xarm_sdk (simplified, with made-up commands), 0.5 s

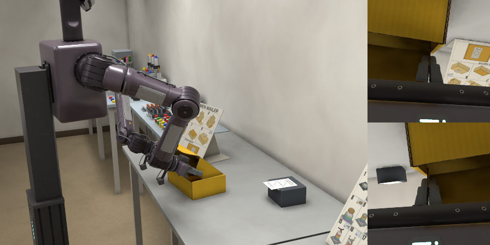R 493 -105 109, 88 -2 -48, 5 100 6, 2. L 493 107 109, 88 -2 -48, -2 100 -6, 2. Base. Camera -332 -1642 813, 43 86 -27, 89 -45 -4
right.set_servo_cartesian([492.9, -105.3, 109.4, 173.1, 60.9, 171.0])
right.set_gripper_position(16)
left.set_servo_cartesian([493.2, 107.0, 109.3, -172.6, 61.0, -172.6])
left.set_gripper_position(19)
base.move(0.0, 0.0, 0.0)

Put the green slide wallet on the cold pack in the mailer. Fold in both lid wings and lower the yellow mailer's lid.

right.set_servo_cartesian([494.1, -105.8, 109.1, 172.1, 60.8, 169.9])
right.set_gripper_position(0)
left.set_servo_cartesian([450.2, 145.8, 133.0, -152.0, 59.9, -168.3])
left.set_gripper_position(201)
base.move(-0.2, 0.0, 0.0)
